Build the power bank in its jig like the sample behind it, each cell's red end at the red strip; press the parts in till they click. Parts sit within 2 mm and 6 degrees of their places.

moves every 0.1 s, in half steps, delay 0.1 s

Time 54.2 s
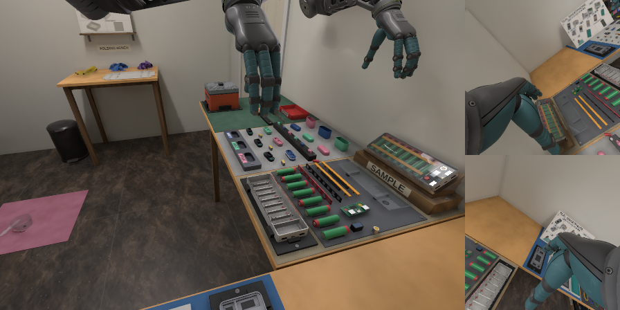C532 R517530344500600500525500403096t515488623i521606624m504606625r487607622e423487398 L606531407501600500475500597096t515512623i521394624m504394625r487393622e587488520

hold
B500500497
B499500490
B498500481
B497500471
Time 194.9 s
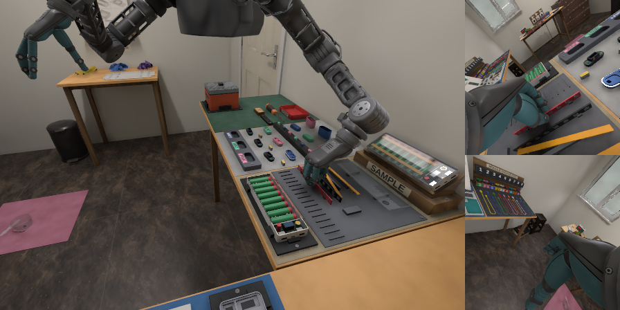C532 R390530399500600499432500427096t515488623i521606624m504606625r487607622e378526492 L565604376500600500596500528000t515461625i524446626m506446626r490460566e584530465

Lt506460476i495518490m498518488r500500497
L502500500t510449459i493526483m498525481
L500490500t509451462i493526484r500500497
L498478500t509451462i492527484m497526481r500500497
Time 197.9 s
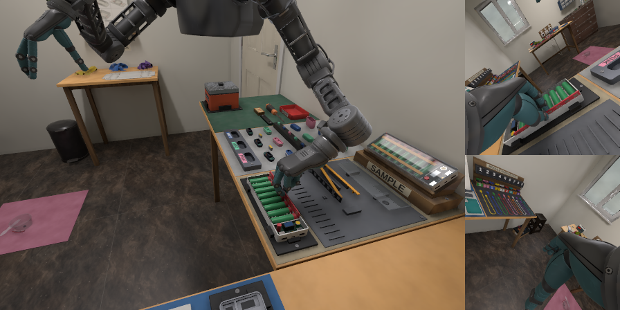C532 R390530399500600499432500427096t515488623i521606624m504606625r487607622e378526492 L540599360485599498595515526000t515458624i524445626m507445626r490457556e576541452

L500492500t500504500i500495500m500496500
Lt500507500i500494500m500494500r500501504
Li499496500m500497500r500501507
Lt500503500i499500500r500501508
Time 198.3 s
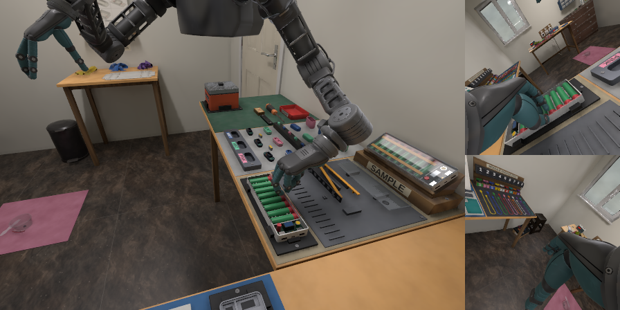C532 R390530399500600499432500427096t515488623i521606624m504606625r487607622e378526492 L540598360486599498595514526011t515465624i524439625m506440625r490459560e576541453

Lm500501500
L500498500i500501500r500500504
L503488503500500498500t500495499i500502499m500503499r500500501
L510478509501500496500t500501500i500501500m500501500r500500501
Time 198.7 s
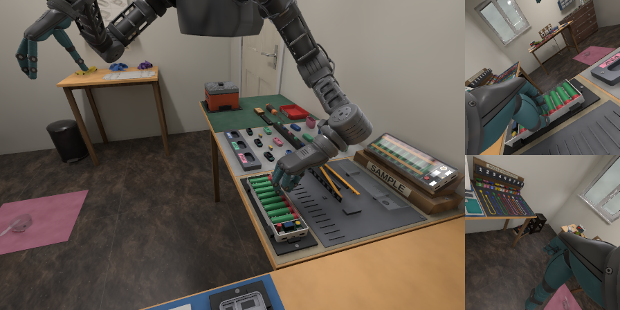C532 R390530399500600499432500427096t515488623i521606624m504606625r487607622e378526492 L540597361486599498595514527009t515465624i523441625m506441625r490460566e576541453

L533482525501500494500t500496499i500503499m500503499
L557492543502500492500t500502501i500500501m500499500
L574498556501500490500i500499500
L584500561501498490500
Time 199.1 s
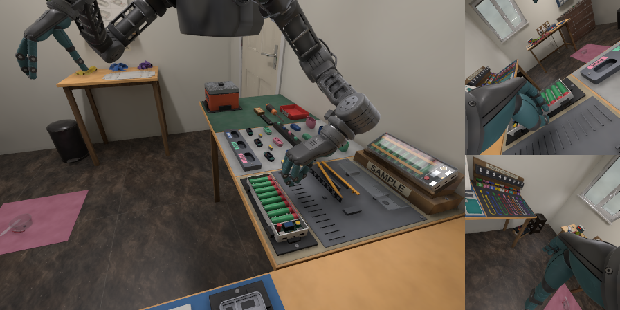C532 R390530399500600499432500427096t515488623i521606624m504606625r487607622e378526492 L551595369492600499596508527008t515465624i523442625m506442625r490460566e580536461

L584502561502498490500
L576502557502500490500
L563506545500500492500
L547510535500500494500
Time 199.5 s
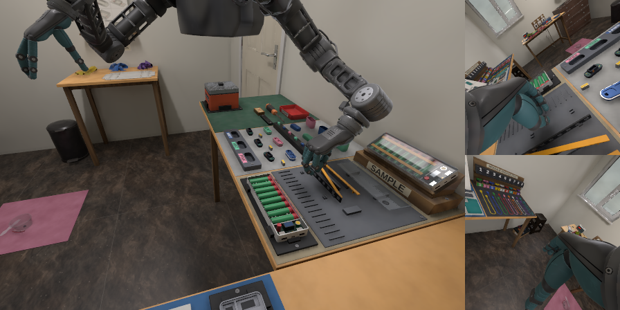C532 R390530399500600499432500427096t515488623i521606624m504606625r487607622e378526492 L567596381498600499596502528009t515466624i523441625m506441625r490460566e581529471

L526512519501500496500
L510512509
hold
L500502500
